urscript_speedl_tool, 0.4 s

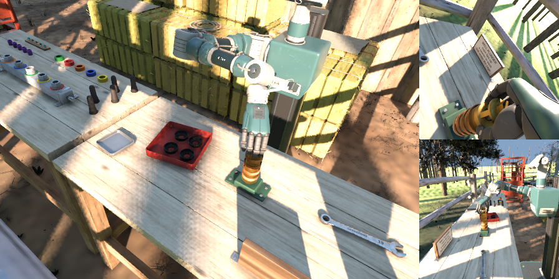R 174 551 615, 0 100 0, -4 0 -100, 40, tips 16 20 124, 21 74 125, 4 75 125, -12 69 122, -28 71 110. Base. Camera 731, 3 65 76, 100 -5 0

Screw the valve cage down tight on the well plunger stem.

speedl(in_tool([-0.002, 0.004, 0.001, 0.02, 0.00, 2.06]), a=5)
rq_move(188)
set_thumb([0.000, 0.000, 0.000])
set_index([0.000, 0.000, 0.000])
set_middle([0.000, 0.000, 0.000])
set_ring([0.000, 0.000, 0.000])
set_little([0.000, 0.000, 0.000])
set_base([0.000, 0.000, 0.000])
